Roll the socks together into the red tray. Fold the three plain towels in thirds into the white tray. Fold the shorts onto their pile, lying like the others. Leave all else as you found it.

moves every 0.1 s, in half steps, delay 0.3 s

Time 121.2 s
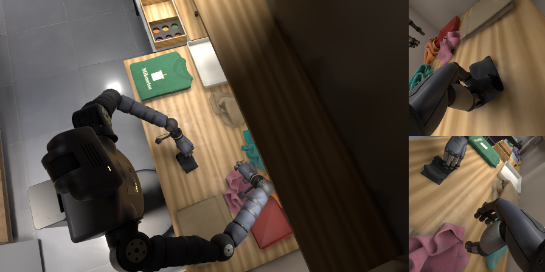C571 R573803299500600500453500588055t515512624i521581625m504582625r488582622l472584609e538737222 L499835334506600494435509575002t517456621i516439625m504440625r488444622l472444609e412762380

L505490496512502514500
L505484493517502517500i504526489
L506478489520504517500l500501500
L509476486521504518500m500512494r500502499
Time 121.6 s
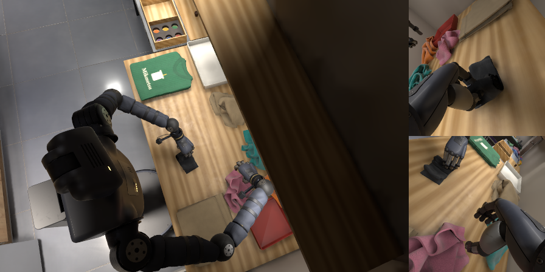C571 R573803299500600500453500588055t515512624i521581625m504582625r488582622l472584609e538737222 L499834334503600497436504576001t517456621i516439626m504440625r487445622l472444609e413762380

L512474484524506519500t503468481
L514476480524506519500
L514478477524506519500m501512495
L514484477524506519500
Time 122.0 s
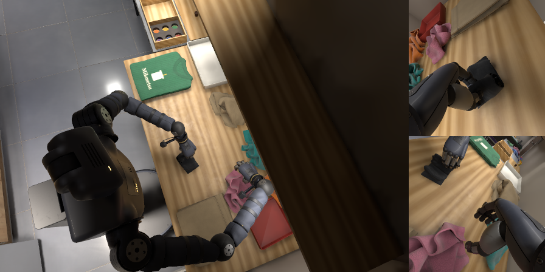C571 R573803299500600500453500588055t515512624i521581625m504582625r488582622l472584609e538737222 L500830333491599510438487577001t518456621i517439626m504440625r487445622l472445609e420763379

L514492477526508517500
L515498474526508517500
L515504474526508517500
L516508473526510517500
